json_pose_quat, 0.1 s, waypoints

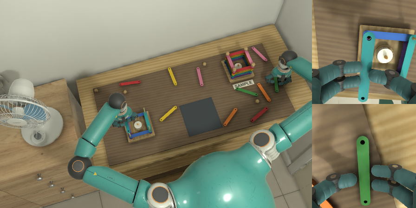R 387 -573 17, 0 -1 -100, -48 -88 0, 20, tips 0 -19 130, 12 18 131, -12 18 131. L 503 213 122, 0 0 -100, -15 -99 0, 9, tips 0 15 129, 12 -10 131, -12 -11 131. Base. Camera -129 252 1585, 40 -13 -91, -44 -90 -7
{"right": {"position": [0.387, -0.573, 0.017], "rotation": [0.002, 0.969, -0.246, 0.001], "gripper": 0.020, "thumb": [0.000, -0.019, 0.130], "index": [0.012, 0.018, 0.131], "middle": [-0.012, 0.018, 0.131]}, "left": {"position": [0.503, 0.213, 0.122], "rotation": [0.000, 0.997, -0.076, -0.001], "gripper": 0.009, "thumb": [0.000, 0.015, 0.129], "index": [0.012, -0.010, 0.131], "middle": [-0.012, -0.011, 0.131]}, "base": [0.000, 0.000, 0.000]}

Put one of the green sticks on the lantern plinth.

{"right": {"position": [0.386, -0.573, 0.016], "rotation": [0.003, 0.969, -0.246, 0.005], "gripper": 0.011, "thumb": [0.000, -0.016, 0.130], "index": [0.012, 0.012, 0.131], "middle": [-0.012, 0.012, 0.131]}, "left": {"position": [0.503, 0.213, 0.102], "gripper": 0.000, "thumb": [0.000, 0.013, 0.127], "index": [0.012, -0.008, 0.129], "middle": [-0.012, -0.009, 0.129]}}
